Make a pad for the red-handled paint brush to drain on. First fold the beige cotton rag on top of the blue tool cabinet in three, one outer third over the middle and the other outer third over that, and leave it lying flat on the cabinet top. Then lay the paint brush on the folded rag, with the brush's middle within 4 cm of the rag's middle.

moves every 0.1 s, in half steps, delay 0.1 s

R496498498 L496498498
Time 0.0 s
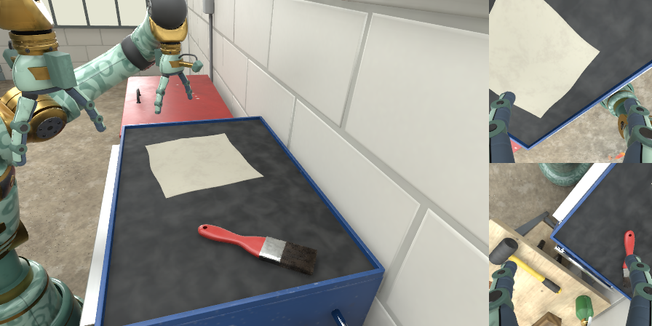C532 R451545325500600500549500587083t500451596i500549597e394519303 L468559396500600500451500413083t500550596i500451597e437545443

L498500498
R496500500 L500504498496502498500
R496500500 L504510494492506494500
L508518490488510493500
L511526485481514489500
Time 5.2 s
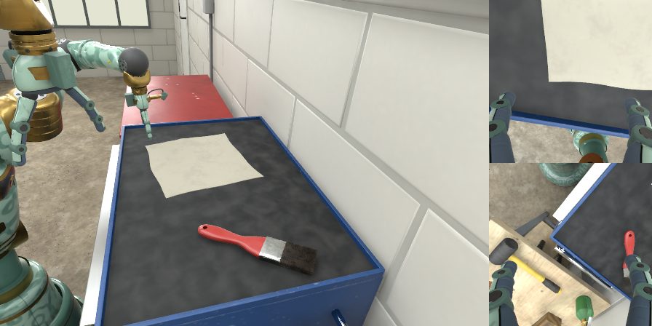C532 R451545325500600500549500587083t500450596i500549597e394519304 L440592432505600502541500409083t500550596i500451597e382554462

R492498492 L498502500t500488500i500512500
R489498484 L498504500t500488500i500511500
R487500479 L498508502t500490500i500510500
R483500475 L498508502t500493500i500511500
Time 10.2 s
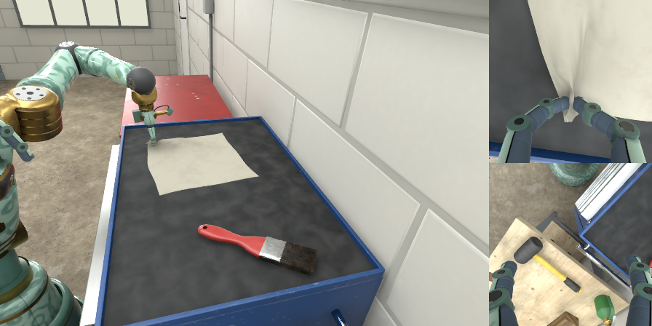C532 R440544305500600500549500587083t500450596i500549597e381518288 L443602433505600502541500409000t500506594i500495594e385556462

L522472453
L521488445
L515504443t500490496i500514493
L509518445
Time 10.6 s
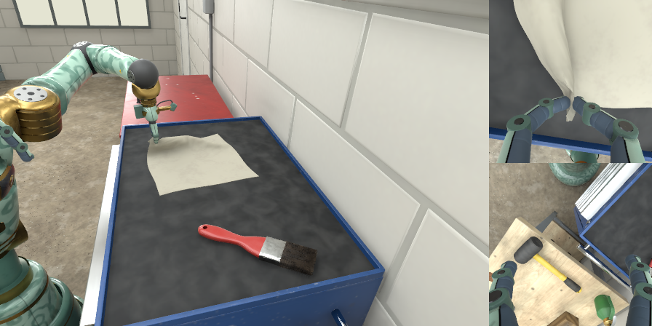C532 R440544305500600500549500587083t500450596i500549597e381518288 L448596423505600502541500409000t500506594i500495594e396555463

L504526456t500490495i500515492
L499528470t500490495
L495522484
L494516494
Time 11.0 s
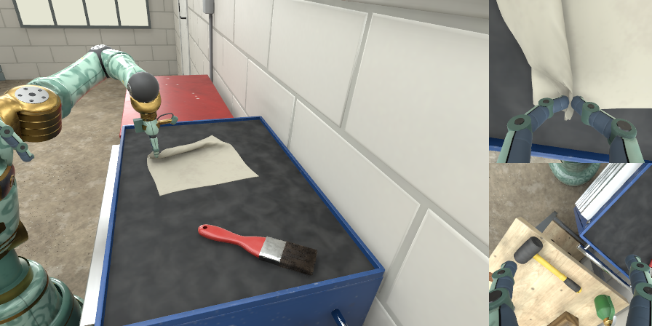C532 R440544305500600500549500587083t500450596i500549597e381518288 L449601414505600502541500409000t500505595i500495595e406557462

hold
hold
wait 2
L498498498
L500496496t500496498i500508496
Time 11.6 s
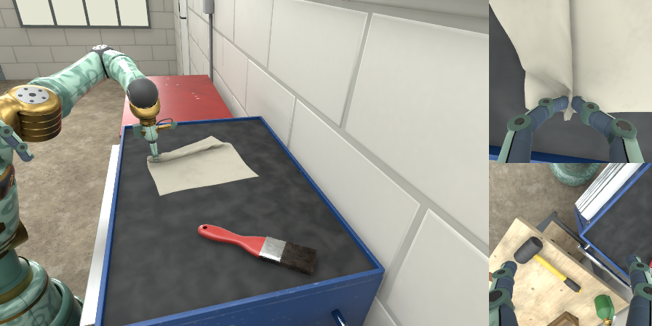C532 R440544305500600500549500587083t500450596i500549597e381518288 L449604413505600502541500409000t500505595i500495595e407557462

L500492496t500508501i500494501
L500490494t500517502i500483502
L500482494t500518501i500481502
L504472498i500486501
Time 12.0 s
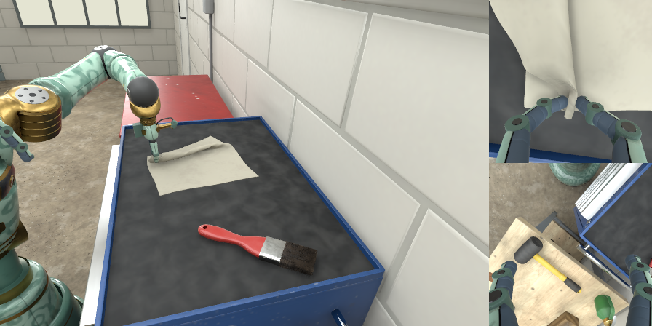C532 R440544305500600500549500587083t500450596i500549597e381518288 L449603413505600502541500409011t500512596i500490596e408557461

L515464513502508498500t500504500
L526462533502516496500t500501500i500498500e494506502
L539468558502524492500e480504505
L550478576502532490500e476500505
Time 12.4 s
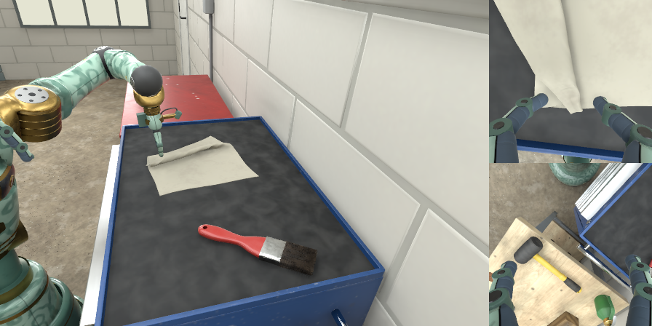C532 R440544305500600500549500587083t500450596i500549597e381518288 L453596416506600502535500406036t500524596i500477597e408558461

L554488586501536488500e480500503
L556494587501536488500e488504503
L554498586503534488500e496508502
L552498582503534488500
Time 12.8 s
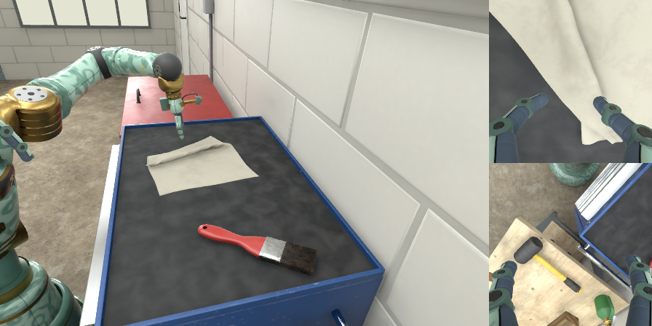C532 R440544305500600500549500587083t500450596i500549597e381518288 L465593433514599500511498401036t500524596i500477597e403558462

L539498564502528490500
L526498543502518494500
L513498519502510496500
L502498506
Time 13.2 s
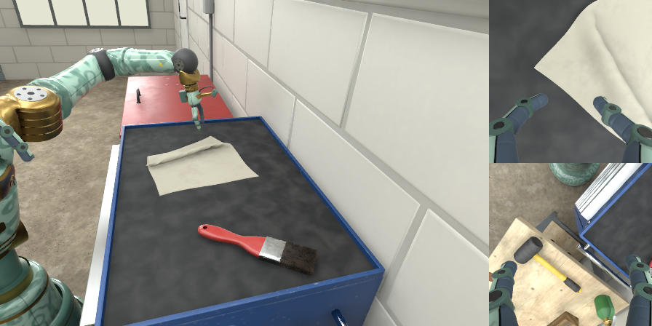C532 R440544305500600500549500587083t500450596i500549597e381518288 L474593447521598498492500400036t500524596i500477597e404559462

hold
hold
L500506498500498500500
L504518498500496500500
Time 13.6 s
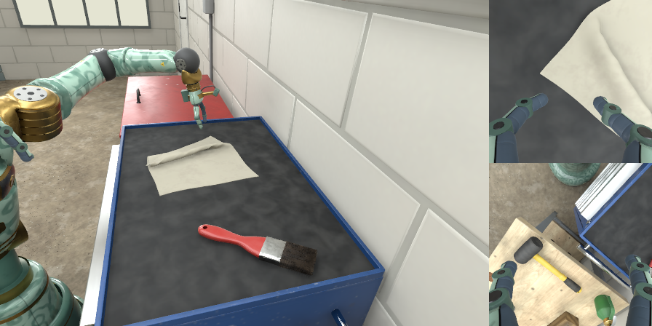C532 R440544305500600500549500587083t500450596i500549597e381518288 L475593448522598498490500400036t500524596i500477597e404559462

L510532498500496500500
L514542499500494500500
L514542499500494500500
L508536500
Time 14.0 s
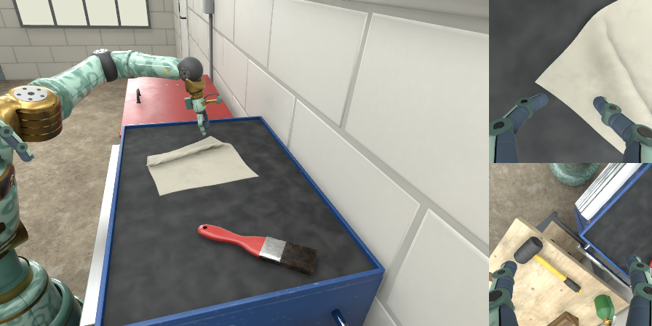C532 R440544305500600500549500587083t500450596i500549597e381518288 L478600448521598499494500400036t500524596i500477597e406560462

L502528500500498498500
L500520498
L498514498
L498512498
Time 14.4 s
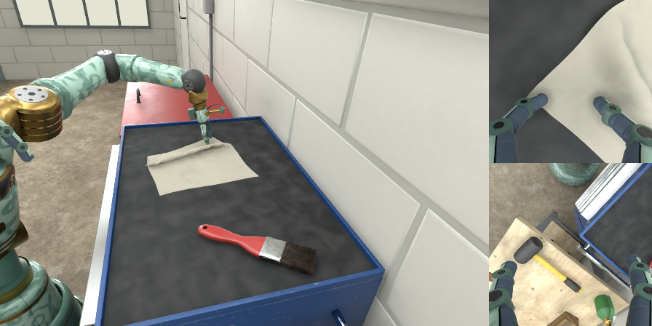C532 R440544305500600500549500587083t500450596i500549597e381518288 L479606448522597499496500400036t500524596i500477596e408560462

hold
hold
L498510498t500496501i500504501
L498510494
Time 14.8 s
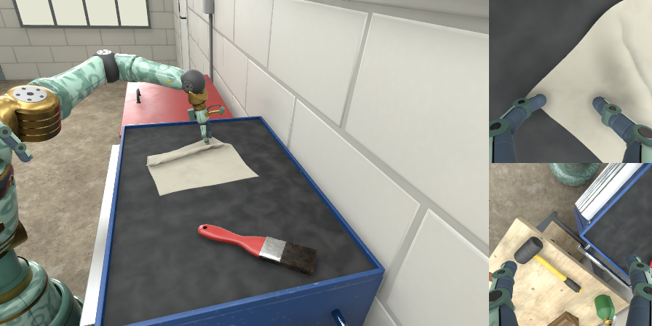C532 R440544305500600500549500587083t500450596i500549597e381518288 L479606448523597499496500400036t500523596i500476596e408560462

L498510492
L498512492t500496500
L498512492t500496500i500504501
L498512492t500496501i500500501
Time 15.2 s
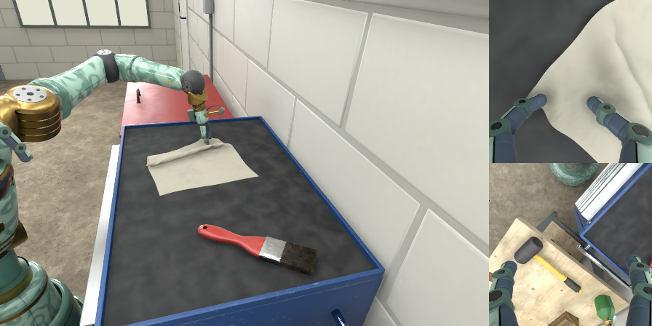C532 R440544305500600500549500587083t500450596i500549597e382518288 L479606447523597499496500400031t500518596i500476596e408560462

L498510492t500497501i500500501
L498512492t500497501i500500501
L498512492t500497501i500500501
L498512492t500497501
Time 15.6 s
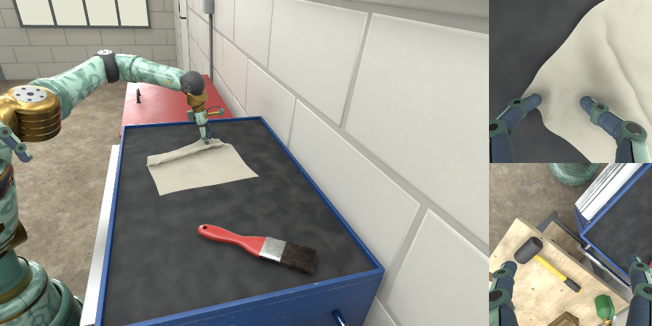C532 R440544305500600500549500587083t500450596i500549597e382518288 L479606445523597499495500400030t500512595i500471596e408560462

L498510492t500497501i500501501
L498510492t500497501i500502501
Lt500498501i500502501
Lt500498501i500502501
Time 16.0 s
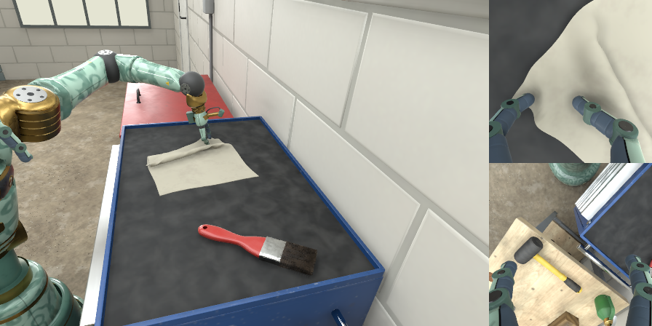C532 R440544305500600500549500587083t500450596i500549597e382518288 L479606443523597500495501400030t500506595i500466596e409560462

Lt500498501i500502501
Lt500498501
Lt500498501i500502501
Lt500498501
Lt500497501i500502501
Lt500500501
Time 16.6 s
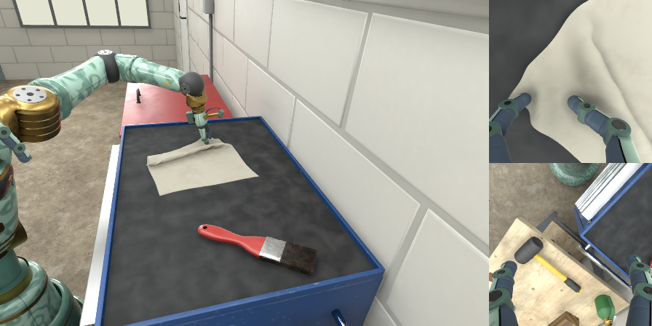C532 R440544304500600500549500587083t500450596i500549597e381518288 L479606443523597499495500400028t500502596i500463596e409560462

Lt500497499i500512501
Lt500493495i500521499
Lt500490493i500527497
Lt500491495i500526497
hold
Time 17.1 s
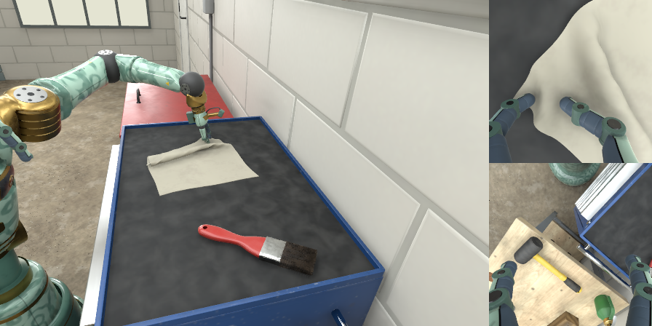C532 R440544305500600500549500587083t500450596i500549597e381518288 L479607444523597500496501400015t500495591i500469595e409560462

Lt500495499i500515498
Lt500494499
Li500514498
Li500516497
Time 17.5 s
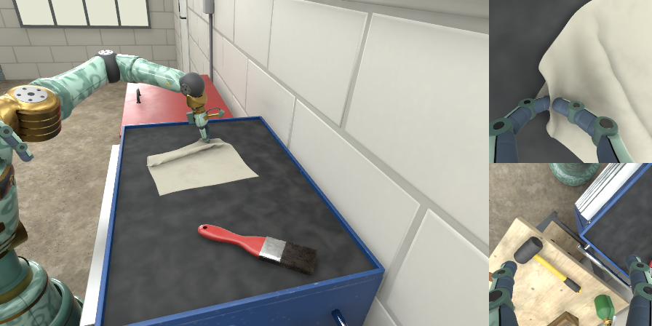C532 R440544305500600500549500587083t500450596i500549597e382518288 L479607444522597500495501400000t500491591i500482594e409560462

Lt500494497
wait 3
Lt500494496
L498506498
L500498496
L502486494
L506468490500500502500
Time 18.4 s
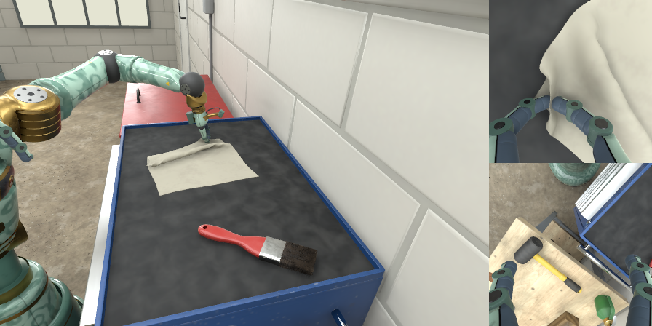C532 R440544305500600500549500587083t500450596i500549597e381518288 L479606443522598500495501400000t500491593i500481595e409560461

L509452484504500504500t500495496i500513496e524510495
L517450473514500505500t500498499i500507499
L526456465522500509500t500499499i500504499
L532472456529500513500
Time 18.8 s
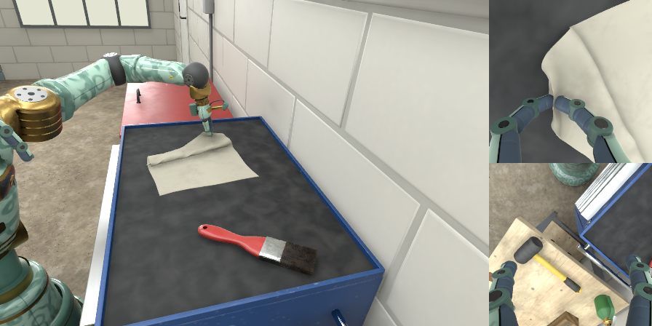C532 R440544305500600500549500587083t500450596i500549597e381518288 L482598440520598504495505400000t500493594i500483596e414562460

L534488454531500515500i500505499
L532502456531500515500
L530514459531500513500
L524524465527500511500
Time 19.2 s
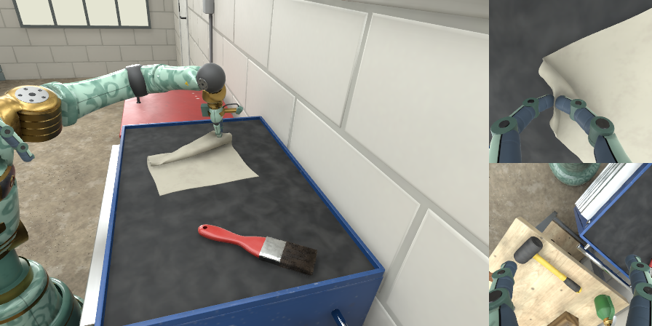C532 R440544305500600500549500587083t500450596i500549597e381518288 L490595431509596525494526404000t500493594i500483596e432567452

L519528471522500509500
L513524479516500507500
L507516488510500504500
L502506494
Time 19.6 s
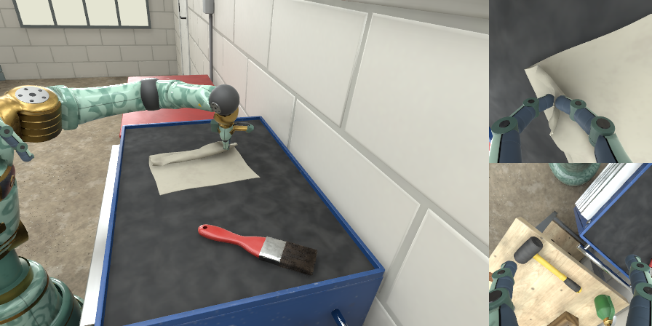C532 R440544305500600500549500587083t500450596i500549597e381518288 L494601425502591541491541409000t500493594i500483596e442572443

hold
hold
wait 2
Lt500503501i500503499
L498496498t500517504i500497500
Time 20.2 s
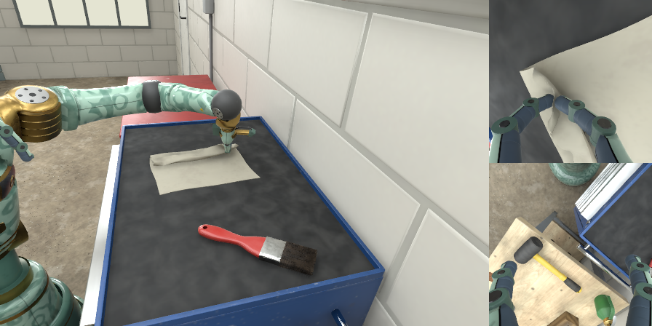C532 R440544305500600500549500587083t500450596i500549597e381518288 L495602424502590543491543410000t500493594i500483596e443573442

L500492496t500531503i500490501
L500490494t500531501i500487501
L500482492t500521499e508484494
L498474492498500500500i500495500e506476496
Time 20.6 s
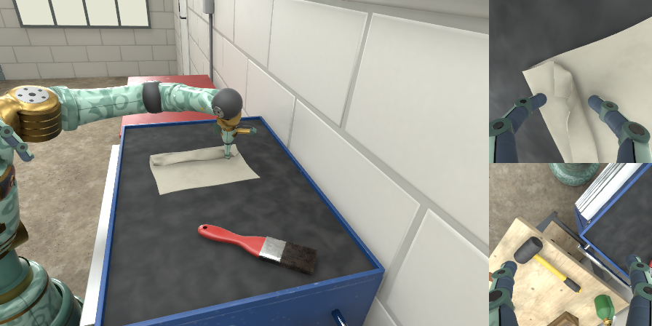C532 R440544305500600500549500587083t500450596i500549597e381518288 L496601424502590543491543410039t500524597i500474597e443573441

L492470492494496498500e502478500
L482470495488492497500e492486508
L472474497480486493500e481488521
L466480500473482489500
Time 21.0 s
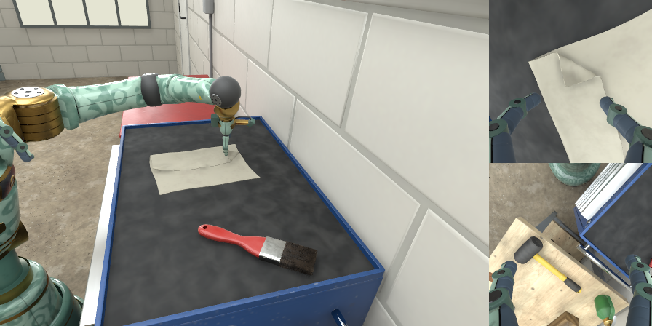C532 R440544305500600500549500587083t500450596i500549597e381518288 L494595422502593537496537407047t500529597i500471597e443568442

L462486500469482489500
L460490500469482489500
L460494500472480491500
L462496500472480491500
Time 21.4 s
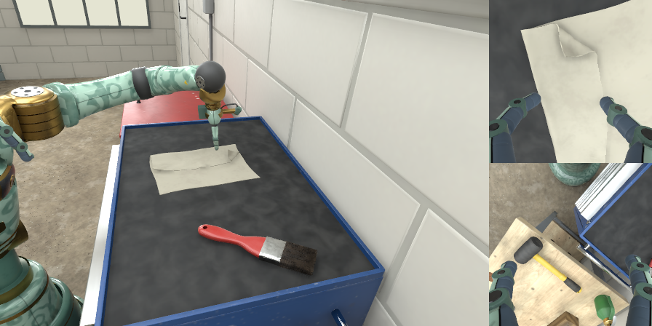C532 R440544305500600500549500587083t500450596i500549597e381518288 L486593422506599516511515402047t500529597i500471597e435567450

L462498500469482489500
L460498500469482489500
L460498500471482489500
L460498500471482489500
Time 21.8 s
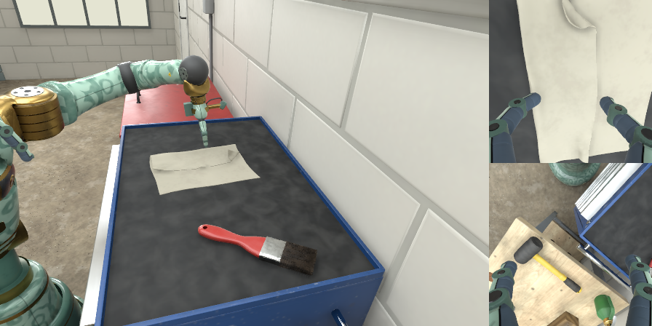C532 R440544305500600500549500587083t500450596i500549597e381518288 L478592422512599495525492404047t500529597i500471597e423566457

L462498500470480491500e443506521
L464498500472482491500e445510517
L472500499478486493500e455510512
L480500499486490495500
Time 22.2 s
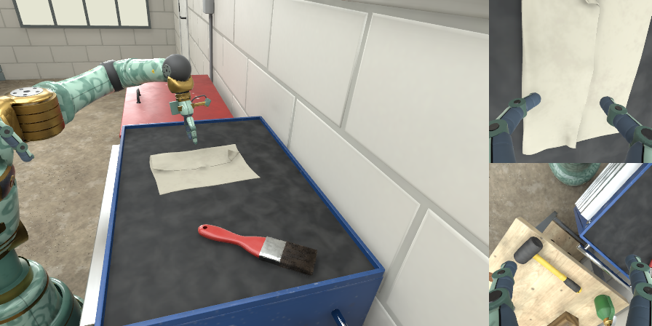C532 R440544305500600500549500587083t500450596i500549597e381518288 L471592422521595477537470412047t500529597i500471597e410567462

L488498499
L494498500498500498500
hold
hold
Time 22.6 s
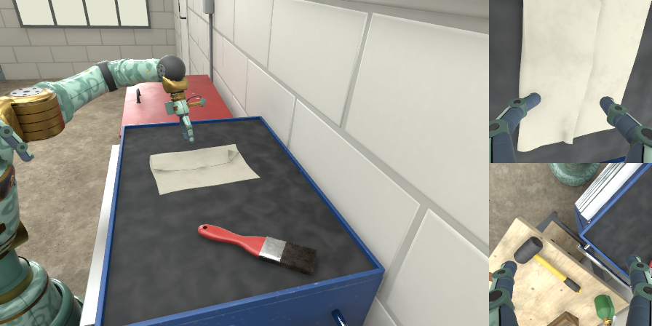C532 R440544305500600500549500587083t500450596i500549597e381518288 L469593422524593473538465414047t500529597i500471597e405567463

hold
hold
L504498500502494500500
L514498501502486498500
L526498505504478496500
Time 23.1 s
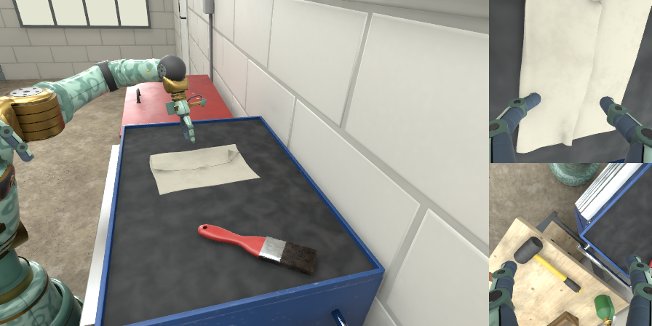C532 R440544305500600500549500587083t500450596i500549597e381518288 L470593422524594474541466415047t500529597i500471597e406567463

L534498506504470496500
L538502506504466494500
L540506506506464494500
L540508508506464494500
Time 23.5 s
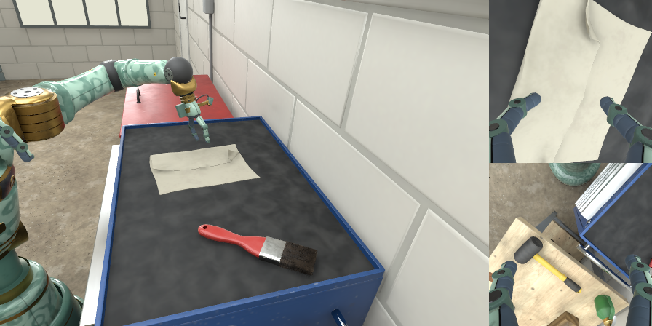C532 R440544305500600500549500587083t500450596i500549597e381518288 L479593424533593483558466426047t500529597i500471597e410566462

L540508506506464494500
L540508506506464494500
L538510506506466496500
L532516506504472496500
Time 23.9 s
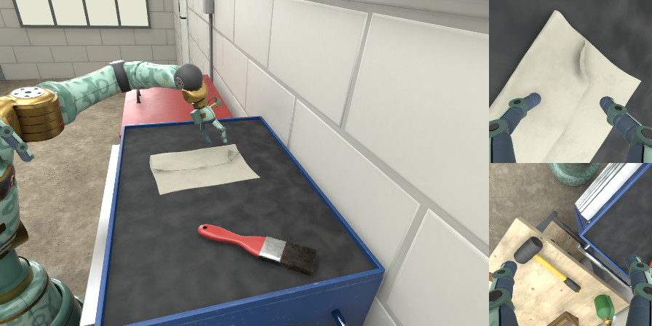C532 R440544305500600500549500587083t500450596i500549597e381518288 L488595425539592497574466442047t500529597i500471597e417566460

L524524505502478496500
L512528501502486498500
L506526498
L508518494
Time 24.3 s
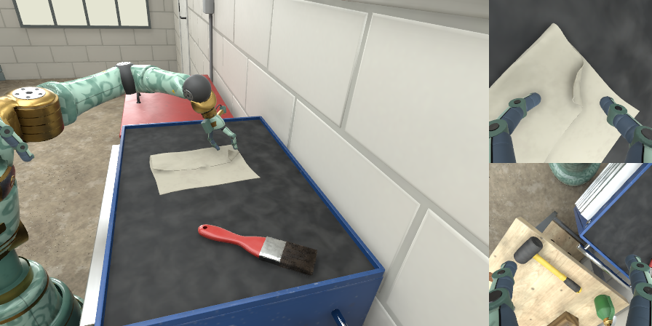C532 R440544305500600500549500587083t500450596i500549597e381518288 L493601426541591504581466453047t500529597i500471597e422566458

L512508489
L519500485
L525496483
L527496481
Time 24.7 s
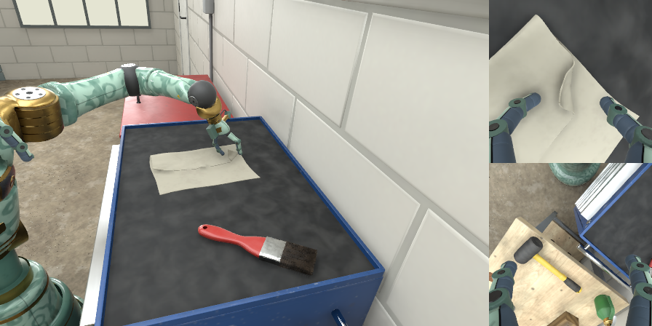C532 R440544305500600500549500587083t500450596i500549597e381518288 L497603424541591504581466452047t500529597i500471597e425567456

L529496481
L529496481
L529496481
L529496481
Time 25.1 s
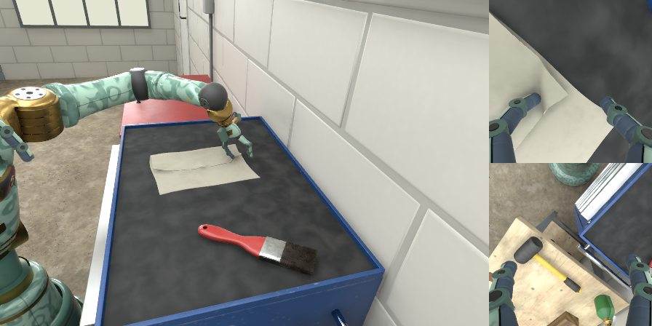C532 R440544305500600500549500587083t500450596i500549597e381518288 L504603420540591504581466452047t500529597i500471597e432568452

L529496481
L527492483
L525486483
L519470485e525494479
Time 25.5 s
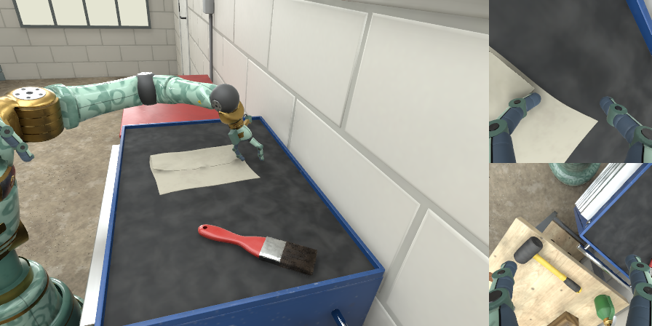C532 R440544305500600500549500587083t500450596i500549597e381518288 L511602416541591504581466452047t500529597i500471597e438569447

L515454487e521488479
L510456492
L506468494
L502482498
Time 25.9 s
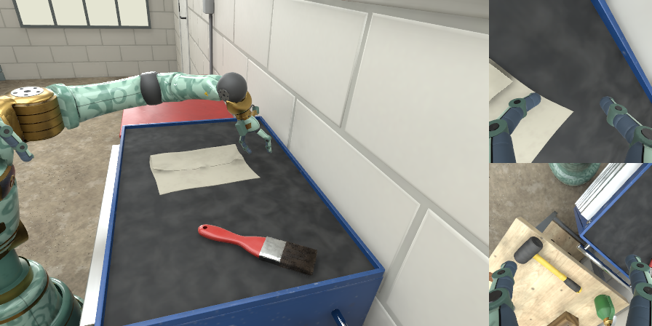C532 R440544305500600500549500587083t500450596i500549597e381518288 L514594414541591504581466452047t500529597i500471597e442568443

hold
hold
hold
L494500496502506500500t500489500i500511500
L492504494504512502500t500489499i500515498
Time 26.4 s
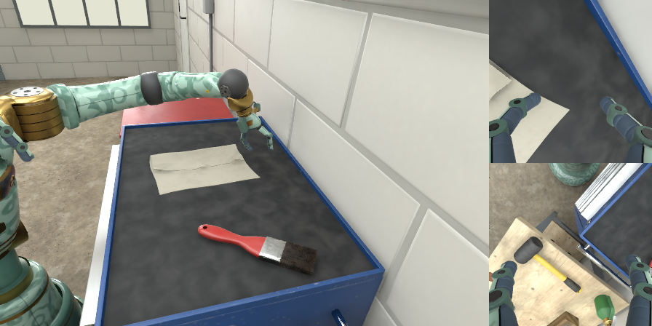C532 R440544305500600500549500587083t500450596i500549597e381518288 L515593414541591504581466452047t500529597i500471597e443567442

L490508492508518506500t500497500i500504500
L490512490512524507500t500496499i500505499
L487514487514530507500t500482494i500523491
L485514487514532507500t500497500i500502500
